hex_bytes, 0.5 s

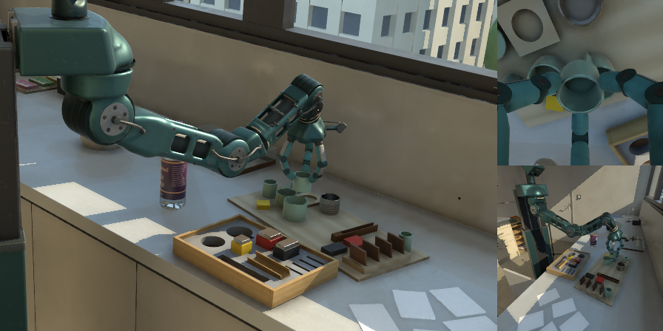R 183 676 1788, 1 100 0, -26 0 -97, 42, tips 0 -29 152, 25 15 152, -26 15 152. Base. Camera 1663, 2 35 94, 100 -7 0

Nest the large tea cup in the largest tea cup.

62667F8AE8048017F1D14800800800800800800800800800800800800
